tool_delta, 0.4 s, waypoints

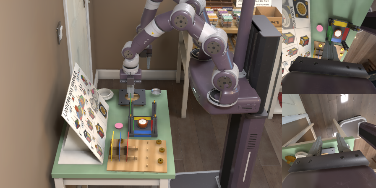R 26 1110 1909, 0 100 0, 100 0 1, 48. L -32 1018 1497, 1 100 0, 100 -1 0, 2. Base. Camera 1213, 1 56 83, 100 -1 0

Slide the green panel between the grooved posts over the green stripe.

R500500500 L499500510500500500498 B500500500
